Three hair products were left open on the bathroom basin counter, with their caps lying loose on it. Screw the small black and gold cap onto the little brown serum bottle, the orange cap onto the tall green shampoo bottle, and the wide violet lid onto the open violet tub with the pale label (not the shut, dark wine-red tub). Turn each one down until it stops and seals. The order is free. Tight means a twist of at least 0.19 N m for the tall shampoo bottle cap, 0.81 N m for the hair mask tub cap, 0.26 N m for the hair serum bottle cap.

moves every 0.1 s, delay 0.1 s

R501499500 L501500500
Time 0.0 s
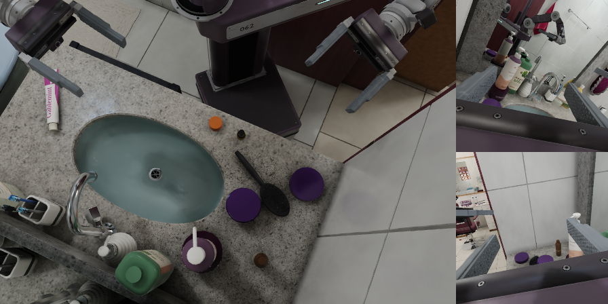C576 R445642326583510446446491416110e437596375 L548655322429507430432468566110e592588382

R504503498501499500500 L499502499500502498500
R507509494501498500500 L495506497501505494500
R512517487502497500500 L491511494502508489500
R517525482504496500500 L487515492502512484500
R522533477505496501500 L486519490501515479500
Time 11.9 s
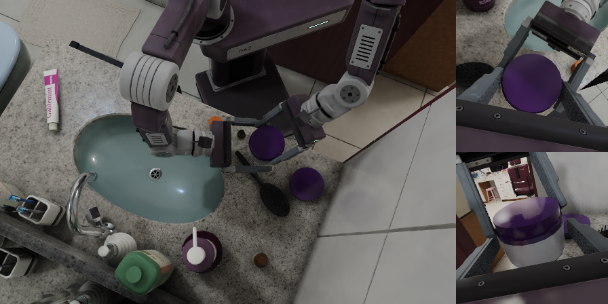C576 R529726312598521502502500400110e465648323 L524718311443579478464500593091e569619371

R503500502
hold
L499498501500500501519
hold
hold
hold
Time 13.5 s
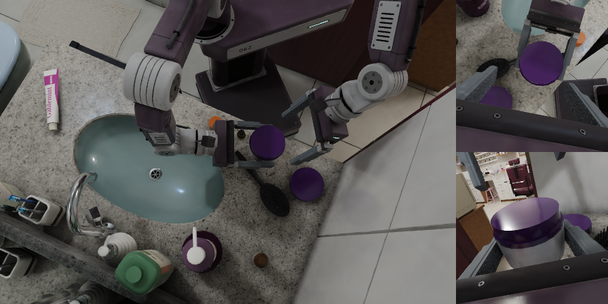C576 R530726312598521501501500400089e466649322 L538705309456589487497513599110e571615374

L524518470501520478500
L525521472502514480500
L524524476502508483500
L520529482501503487500
L515533488500500491500
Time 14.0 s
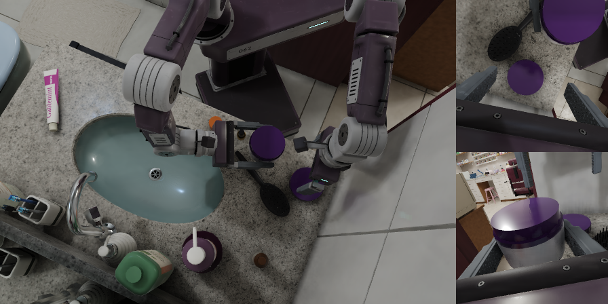C576 R530726312598521501501500400089e466649322 L551715294490600500533503594110e566639356

L508531493499499494500
L503526497
L501520500
L501514502
L501507502
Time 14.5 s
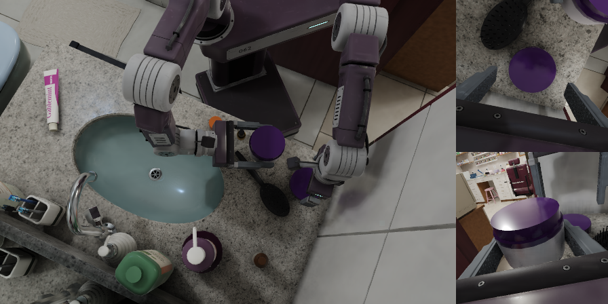C576 R530726312598521501501500400089e466649322 L555730289500600500533500594110e564652352

hold
hold
hold
L500507502
L500516503
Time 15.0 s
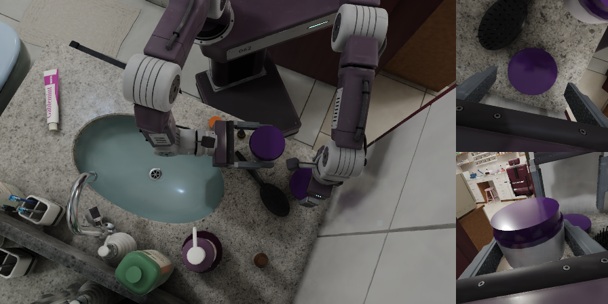C576 R530726312598521501501500400089e466649322 L555733289500600500533500594110e564653352

L500521503
L500522502
L500519502
L501513502500500500476
L501506501
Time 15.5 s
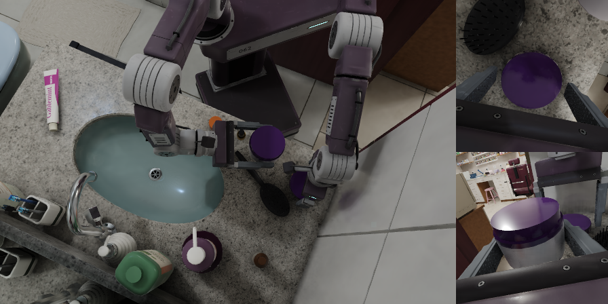C576 R530726312598521501501501400089e466649322 L555744290500600500533500594110e564658351

L501501501499500500500
hold
L500498502
L500490501
L500480501500499500490
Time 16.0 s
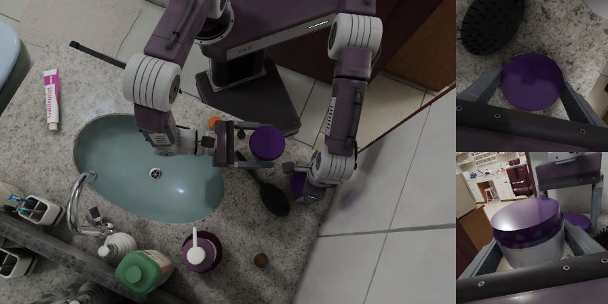C576 R530726312598521501501501400089e466649322 L555744290500600500533500594093e564658351

L500467503500497500500
L498457504499493499500
L493448507499484499500
L487443510499475499500
L480444516498467499500
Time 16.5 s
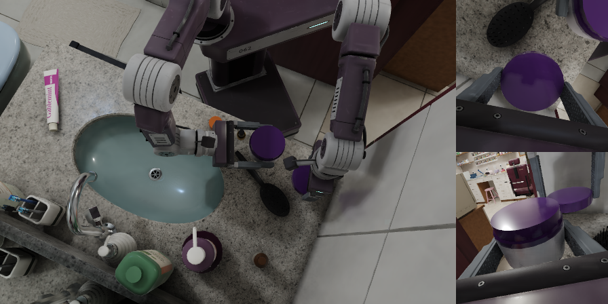C576 R530726312598521501501500400089e466649322 L552723291501600498515502599093e563647354

L474450522499463499500
L467460528500462501500
L463471531500462502500
L463482531501465502500
L467493529502470502500
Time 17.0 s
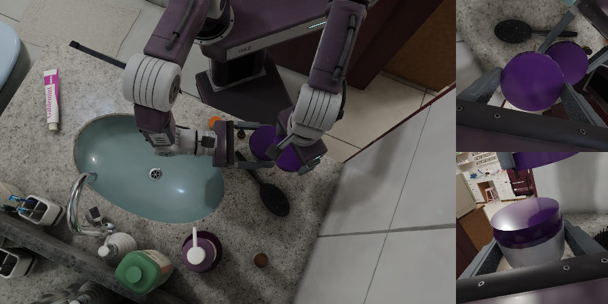C576 R530726312598521501501500400089e466649322 L536701303502600497449503586093e556629365

L475506522502478502500
L484514515501486502500
L492515508500493501500
L498512504500497501500
L500507503
